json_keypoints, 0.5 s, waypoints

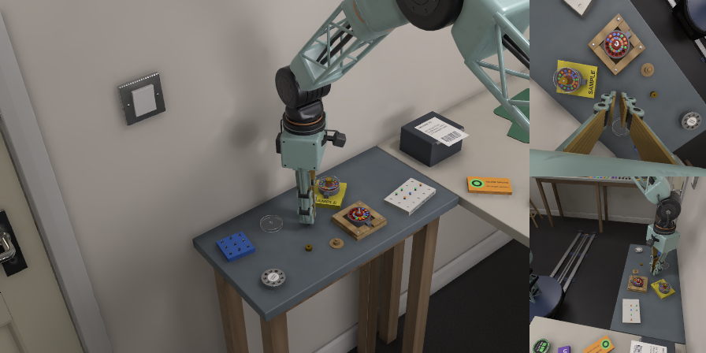R 967 -54 32, 0 0 -100, -65 76 0, 11. Camera 70 636 990, 67 -43 -60, -58 -81 -7
{"arm": {"points": [967.4, -54.1, 152.1, 977.3, -65.5, 32.1, 957.2, -41.8, 32.2]}}

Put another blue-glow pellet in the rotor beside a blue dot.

{"arm": {"points": [962.2, -62.3, 152.6, 977.5, -63.2, 32.6, 946.4, -60.7, 32.7]}}
